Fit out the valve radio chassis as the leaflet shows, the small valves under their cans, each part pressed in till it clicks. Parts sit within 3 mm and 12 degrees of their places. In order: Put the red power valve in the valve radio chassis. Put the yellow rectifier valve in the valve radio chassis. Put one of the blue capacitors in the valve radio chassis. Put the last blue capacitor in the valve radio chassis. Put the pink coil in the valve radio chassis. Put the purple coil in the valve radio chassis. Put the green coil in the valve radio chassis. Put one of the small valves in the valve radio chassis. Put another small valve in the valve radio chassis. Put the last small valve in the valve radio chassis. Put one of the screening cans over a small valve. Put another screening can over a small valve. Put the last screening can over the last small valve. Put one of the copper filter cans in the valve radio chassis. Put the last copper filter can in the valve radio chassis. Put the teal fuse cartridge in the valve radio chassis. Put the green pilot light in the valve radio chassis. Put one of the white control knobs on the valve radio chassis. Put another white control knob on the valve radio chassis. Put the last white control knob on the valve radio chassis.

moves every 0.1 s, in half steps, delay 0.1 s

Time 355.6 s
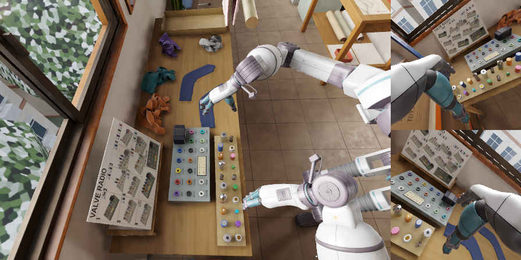C558 R517702399500600499400500495119t521486652i530630654m506630655e609696482 L553692292500600500600500505119t522514652i530370654m506370654e603679189

hold
B500499500
B500497500
B500494500
B499491500
B499487500
B499484500
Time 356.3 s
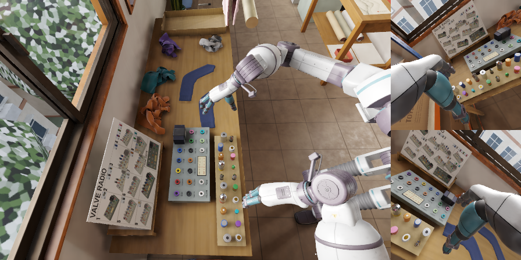C558 R517702401500600499400500495119t521486652i530630654m506630655e609696484 L553692294500600500600500505119t522514652i530370654m506370654e603679191

B499481500
B498479500
B498477500
B498474500
B498471500
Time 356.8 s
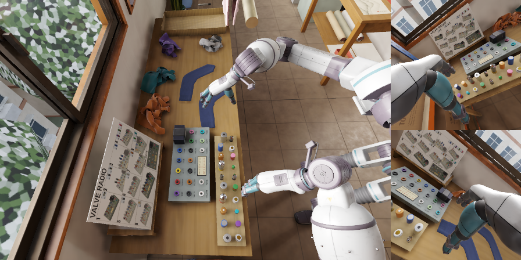C558 R517702411500600499400500495119t521486652i530630654m506630655e610696494 L553692305500600500600500505119t522514652i530370654m506370654e604679201

B498469500
B498467500
B498465500
B498464500
B498463500
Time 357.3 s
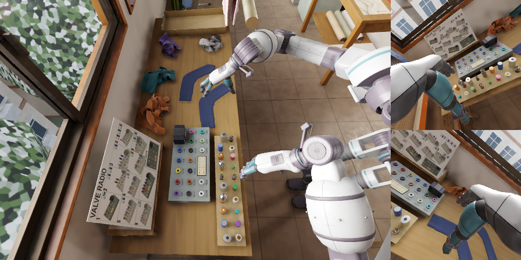C558 R517702428500600499400500495119t521486652i530630654m506630655e610696511 L553692321500600500600500505119t522514652i530370654m506370654e604679217

B497461500
B497460500
B497459500
B497459500
B497459500
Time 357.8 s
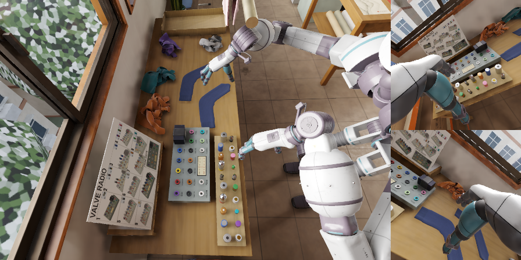C558 R518702448500600499400500495119t521486652i530630654m506630655e610696531 L554692342500600500600500505119t522514652i530370654m506370654e604679238

B497459500
B498460500
B498460500
B497461500
B497462501
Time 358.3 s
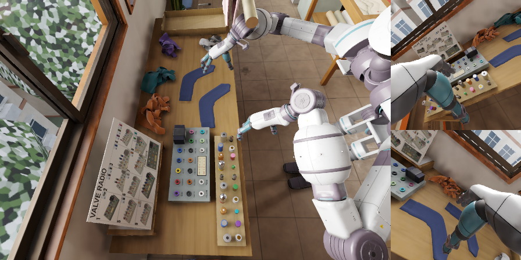C558 R518702470500600499400500495119t521486652i530630654m506630655e611696553 L554692363500600500600500505119t522514652i530370654m506370654e605679260

B498463500
B498464500
B498466500
B498468500
B498470500
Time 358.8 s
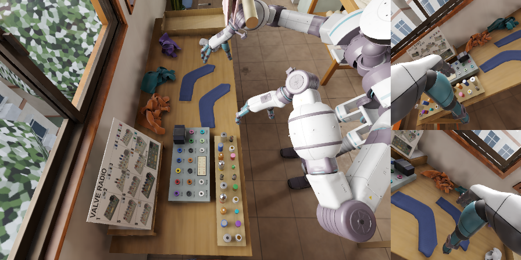C558 R519702489500600499400500495119t521486652i530630654m506630655e611696572 L555692383500600500600500505119t522514652i530370654m506370654e605679279

B498473500
B498475500
B498478500
B498480500
B499483500
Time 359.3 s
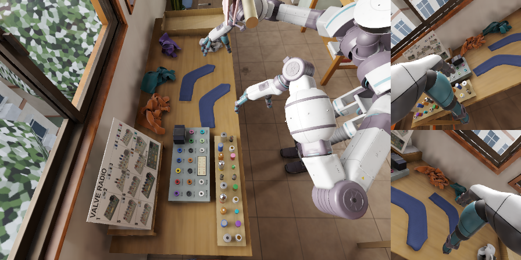C558 R519702503500600499400500495119t521486652i530630654m506630655e612696586 L555692397500600500600500505119t522514652i530370654m506370654e606679293

B499486500
B500489500
B500492500
B500496500
hold
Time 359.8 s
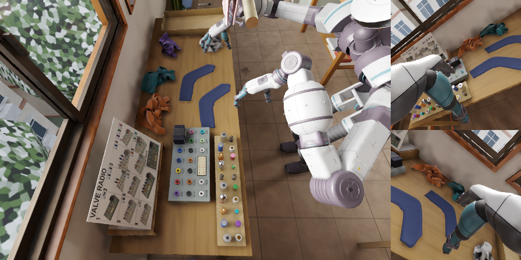C558 R519702510500600499400500495119t521486652i530630654m506630655e612696593 L555692404500600500600500505119t522514652i530370654m506370654e606679300

hold
hold
hold
hold
hold
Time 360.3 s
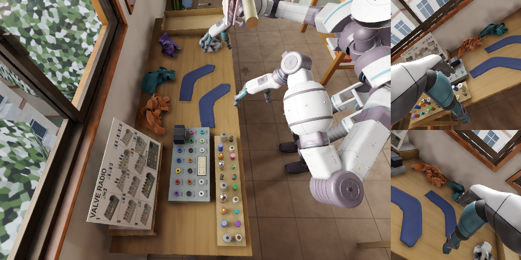C558 R519702510500600499400500495119t521486652i530630654m506630655e612696593 L555692404500600500600500505119t522514652i530370654m506370654e606679300

Li501500500
Li502500500m501500500
Li503500500m502500500
Lm503500500
hold
Li501500500
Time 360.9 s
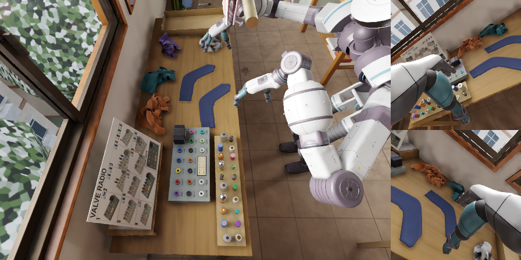C558 R519702510500600499400500495119t521486652i530630654m506630655e612696593 L555692404500600500600500505119t522514652i533371654m508370654e606679300

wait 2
L495502490t500498501i500505501m500502500
L490506479t500495501i500509501m500506500
L485508465t500491501i500511500m500509500
L483510457500498500500t500489501i500510500m500511500
L480512447t500488501i500510500m500511500
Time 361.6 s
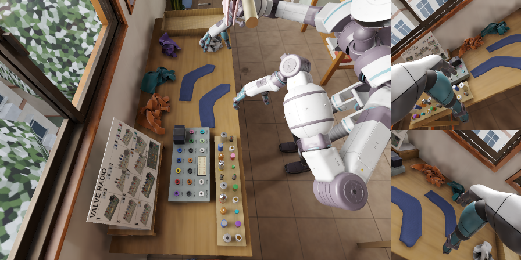C558 R519702510500600499400500495119t521486652i530630654m506630655e612696593 L553693400500600500600500505112t522510653i533380655m509375654e609679297

L475514440500498500500i500510500m500511500
L471516432i500511500m500511500
L468518426500496502500t500499498i500511500m500511500e563496461
L468520420t500496499i500511500m500511500
L468520418500496502500t500492499i500511500m500511500
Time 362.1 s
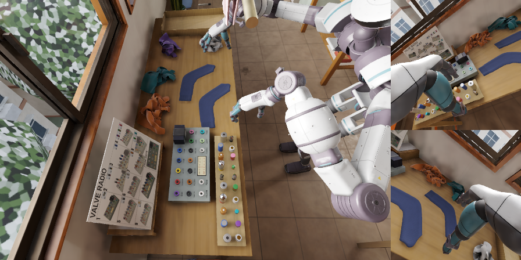C558 R519702510500600499400500495119t521486652i530630654m506630655e612696593 L546697384501600500600499507082t522497654i533396655m509392654e623680288

L468520420500496500500t499490500i500511500m500511500
L466520420500496500500t499489500i500510500m500512500
L466520420500496500500t500489500i500505500m500506500
L466520420500496502500t500489500i500503500m500505500
L466518420500496502500t500489500m500503500e541490483
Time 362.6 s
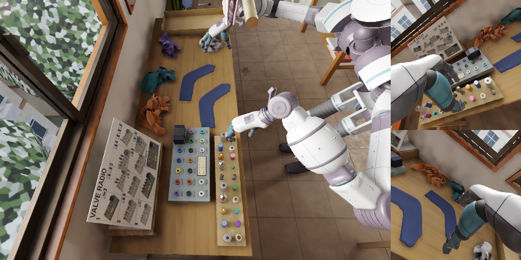C558 R519702510500600499400500495119t521486652i530630654m506630655e612696593 L539702365501600500600499510055t521485653i533411655m509408655e637680282

L466520420500496502500t500498500i500502500m500502500e537488485
L466518418500496502500t501487498i500508499m500509498
L468520418500496502500t500499500i501500500m500501500
L466520420500496502500i500499500
L466520420500496500500t499501501
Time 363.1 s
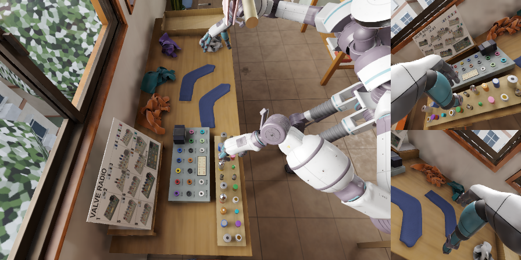C558 R519702510500600499400500495119t521486652i530630654m506630655e612696593 L529708341500600500599500513033t522470652i533417654m509416653e646678278

L466520420498496500500i500498500
L468522420498496502500t500498500i500499500
L470528424500496502500
L471532430
L474536442
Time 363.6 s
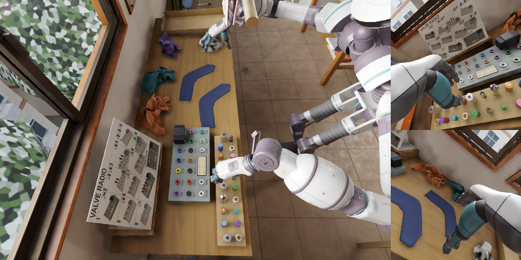C558 R519702510500600499400500495119t521486652i530630654m506630655e612696593 L520714320501600500599499517038t521471653i534413654m509413654e649679277

L478540451498498500500e500500500
L485540467
L492536479
L497534488
L498526494
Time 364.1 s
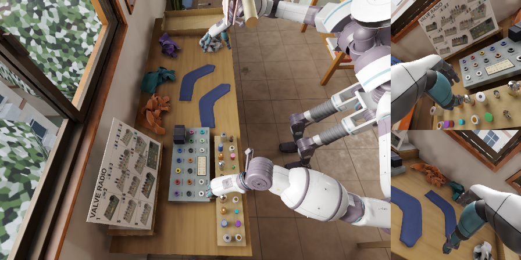C558 R519702510500600499400500495119t521486652i530630654m506630655e612696593 L515722309501600500598499518038t521471653i534413654m509413654e650680277

L498514498
hold
hold
hold
L504510502
L508522501
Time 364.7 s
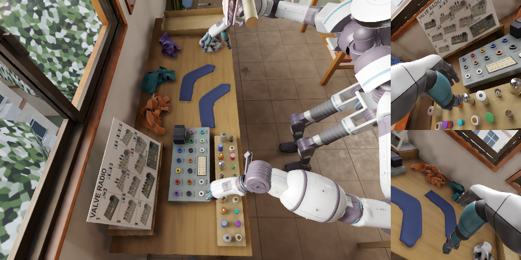C558 R519702510500600499400500495119t521486652i530630654m506630655e612696593 L515727308500600500598500518038t521471653i534413654m509413654e650681277

L512534501
L512538501
L510544501
L508546501
L504544500
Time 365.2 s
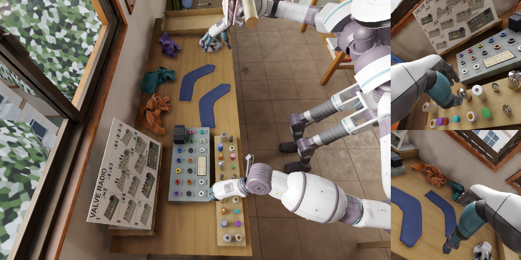C558 R519702510500600499400500495119t521486652i530630654m506630655e612696593 L518735309500600500598500518038t521471653i534413654m509413654e653682277

L502540500t500498500i500501500m500502500
L500530500t500494500i500505500m500505500
L500524500t500491500i500508500m500508500
L500512500500500502500t500489500i500510500m500510500
Lt500499500i500501500m500501500
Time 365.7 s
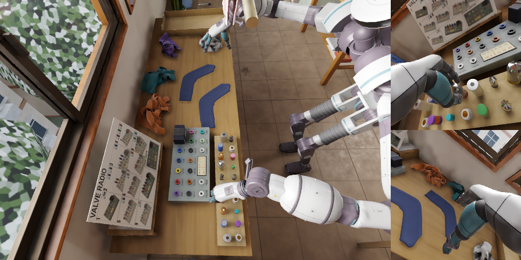C558 R519702510500600499400500495119t521486652i530630654m506630655e612696593 L518745309501600500598499518029t521466653i534417655m509417654e653684277

L500500500t500497499i500500499m500501499
Lt501492497i499501499m500502498
Lt501489497i499504499m500505498
hold
Li499506499m500506498
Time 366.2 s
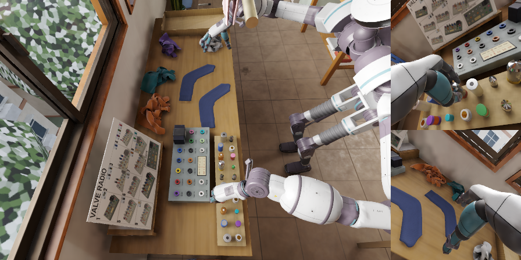C558 R519702510500600499400500495119t521486652i530630654m506630655e612696593 L518745309500600500598500518023t522463653i533419654m509419654e653684277

Lt500491498
L500498500t500492498i500505499
L500482500t500494499i500503499m500504499
L500460500
L496436502
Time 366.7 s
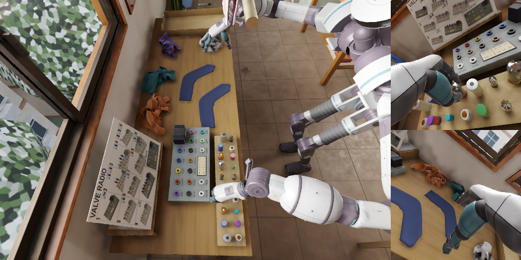C558 R519702510500600499400500495119t521486652i530630654m506630655e612696593 L518744309500600500598500518023t522463653i534420654m509420654e653684277

L488424505e486484501
L461420515e455494511
L432422525e424506524
L407442537t501492498
L391458542
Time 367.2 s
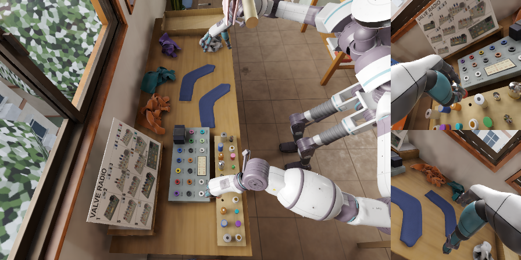C558 R519702510500600499400500495119t521486652i530630654m506630655e612696593 L511725311500600500598500518023t521463653i534420654m509420654e645682279

L385474545t501490497i499504499m500505498
L383478545t501489497i499505499e385510565
L387484543m500506498e391502568
L393488542t500490498e399498570
L407500537e417500564
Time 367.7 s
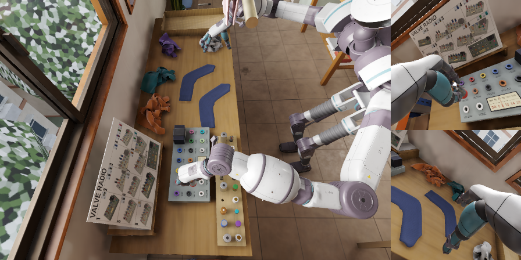C558 R519702510500600500400500495119t521486652i530630654m506630655e612696593 L481717322501600501598499518022t522463653i534420654m509420654e615686295

L422508530
L447518518498500502500
L471526510
L486518503
hold
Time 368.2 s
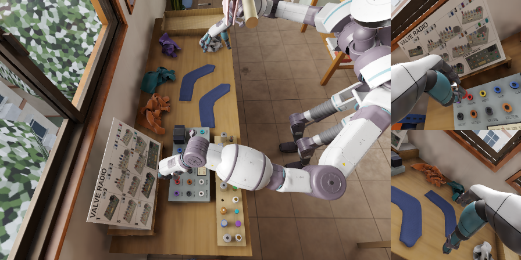C558 R519702510500600499400500495119t521486652i530630654m506630655e612696593 L464720329501600500598499517022t522463653i534420654m509420654e599686308

hold
hold
L500518500
L500532500
L500544502
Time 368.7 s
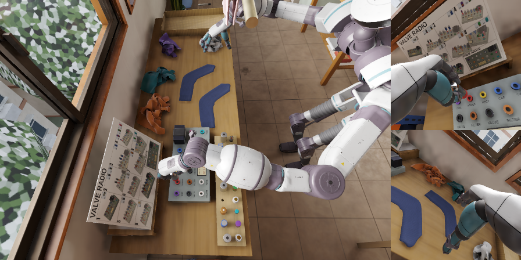C558 R519702510500600499400500495119t521486652i530630654m506630655e612696593 L463722329500600500598500518022t522463653i534420654m509420654e599687308

L500540502
L502538500
L502532500
L500524500
L500516502
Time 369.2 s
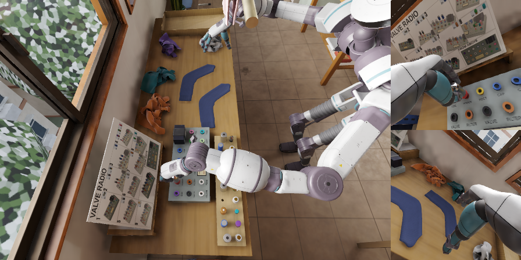C558 R519702510500600499400500495119t521486652i530630654m506630655e612696593 L463732329500600500598500518022t522463653i534420654m509420654e600692308

L500512500
L500510500e502498498
hold
hold
hold
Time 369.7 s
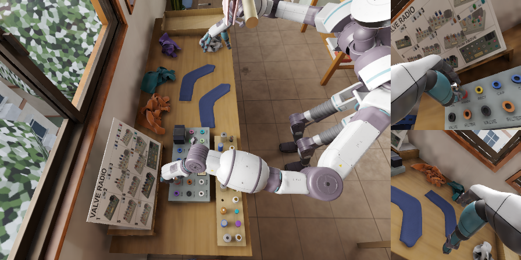C558 R519702510500600499400500495119t521486652i530630654m506630655e612696593 L463735329500600500598500518022t522463653i534420654m509420654e600692308

L500510500t501482494i499508497m499509496
L500520500t503471490i498514496m499514494
L500526500t503470489i498514496m499515494
L500530500t503470489i498514496
L498532500
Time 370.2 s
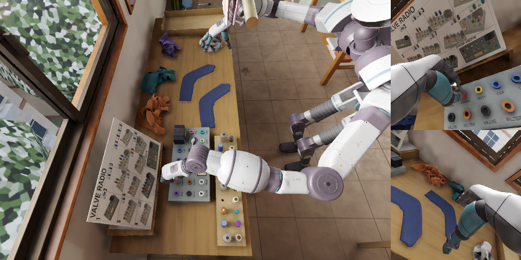C558 R520702511500600499400500495119t521486652i530630654m506630655e612696593 L463736329499600500598501518020t521462653i534421654m509421654e601693308

hold
L498520500t504470489
L498512498
L498504500
L500498500t503472490i498513496m500514495
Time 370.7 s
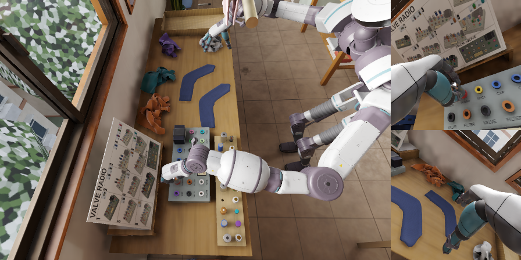C558 R519702510500600499400500495119t521486652i530630654m506630655e612696593 L463736329499600500598501518020t521462653i534421654m508421654e601693308

hold
Lt503474491i498512496m500513495
Lt503477493i498510497m500511496
L498498502
Lt502478493
Lt502476492
L500496502
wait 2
L500498502t501488497i499505499m500506498
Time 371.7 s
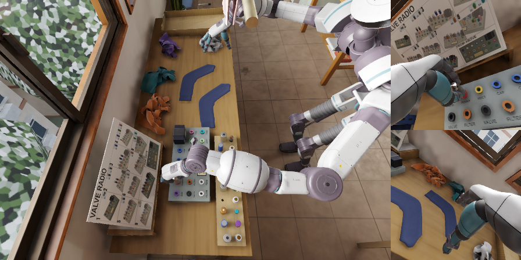C558 R519702510500600499400500495119t521486652i530630654m506630655e612696593 L463736329500600500598500518022t521463653i534420655m509420654e600693308

L500500502t500499500i500500501m500501500
Lt500501500i500499500m500499500
hold
Lt500500499i500499499m500499499
L500498500t500501500i500499500m500499500
L502480502t500505500i500495500m500495500
L510458503t501506500i500495500m500495500
L531442510m500495500e518476477
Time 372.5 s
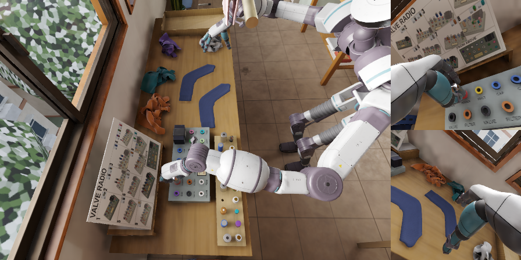C558 R519702510500600499400500495119t521486652i530630654m506630655e612696593 L463733330500600500598500517030t521467653i534417654m509415654e600693308

L556444518t500502500i500499500m500499500e537478461
L586458528t500502500i500499500m500499500e558488447
L609482536m500501500e572498442
L619498541i500499500e580500442
L624510543e578500448
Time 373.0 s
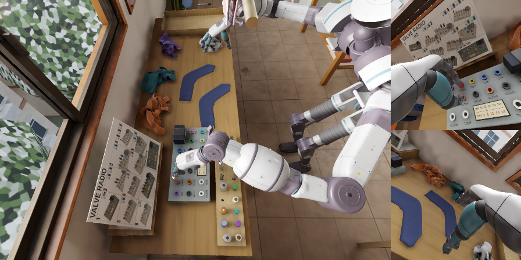C558 R519702510500600499400500495119t521486652i530630654m506630655e612696593 L483723337499600499598501518038t521471653i534413654m509412654e612689297

L622516543e575500454
L615518539e573498458
L601522535e562498467
L582526528e548496476
L554532520e531498486
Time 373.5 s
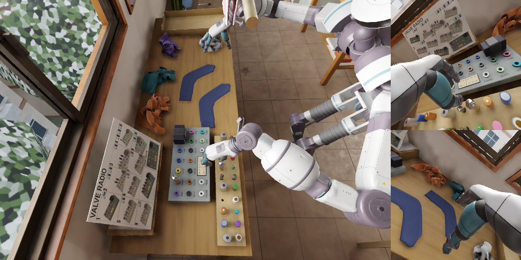C558 R519702510500600499400500495119t521486652i530630654m506630655e612696593 L513727347499600499598502518038t521471653i534413654m509412654e631688286

L529534512
L512522505
hold
hold
hold
L500516500
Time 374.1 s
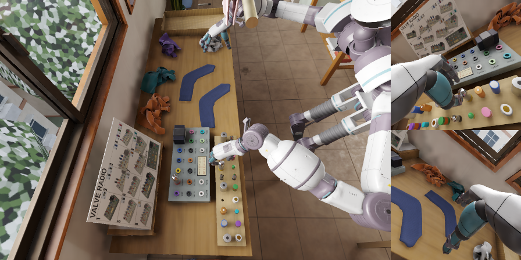C558 R519702510500600499400500495119t521486652i530630654m506630655e612696593 L519732349500600500598500518038t521471653i534413654m509412654e636689283

L500534498
L500548498
L500548498t500499500i500501500m500502500
L500546500t500496500i500504500m500505500
L500536500t500492500i500508500m500508500
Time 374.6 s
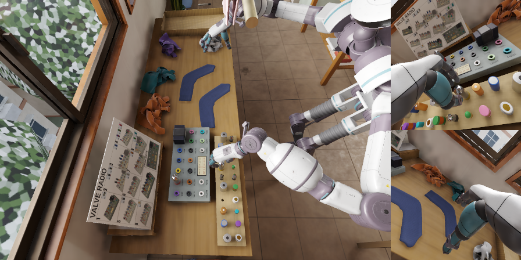C558 R519702510500600499400500495119t521486652i530630654m506630655e612696593 L519739349500600500598500518038t521471653i534413654m509412654e637691284

L500520500t500489500i500510500m500510500
Lt500490500i500510500m500505500
L500500500t500502500i499500500m500501500
Lt500498498i499500499m500502498
Lt501493497i499502498m500504497
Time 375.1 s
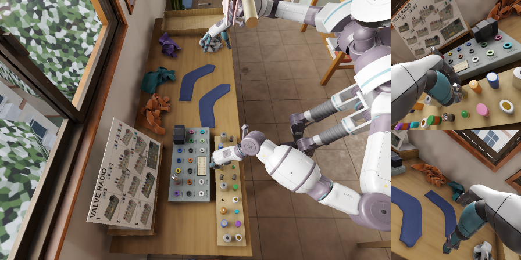C558 R519702510500600499400500495119t521486652i530630654m506630655e612696593 L519745349500600500598500518023t521465654i534421655m509420655e638693284

Lt501489497i499504499m500505498
hold
Li499505499
L500496500
L500482500m500505498
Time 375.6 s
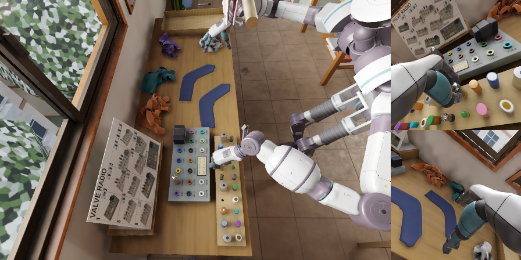C558 R519702510500600499400500495119t521486652i530630654m506630655e612696593 L519746349500600500598500518023t522464652i533421655m509421654e638693284

L500462500
L496442500e492478499
L490428499
L464422497
L433426495
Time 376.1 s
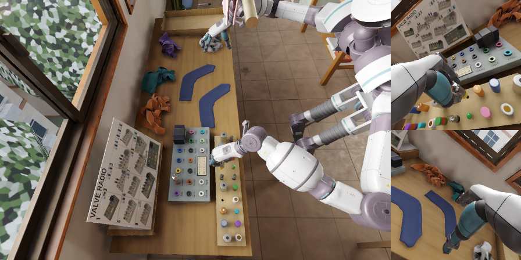C558 R519702510500600499400500495119t521486652i530630654m506630655e612696593 L518734349500600500598500518022t522464652i533421654m509421654e636689284

L405444493
L389462490e417498544
L383478489e416498551
L381484489e418498554
L385492489e420500558
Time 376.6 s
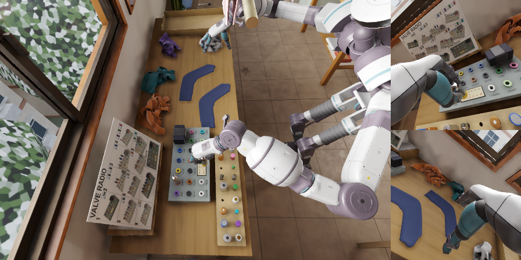C558 R519703510500600499400500495119t521486652i530630654m506630655e612696593 L497722347501600500598499517022t522464652i533421654m509421654e617689294

L391498490e426498560
L405506491e440498553
L423512492
L449522494
L472522496
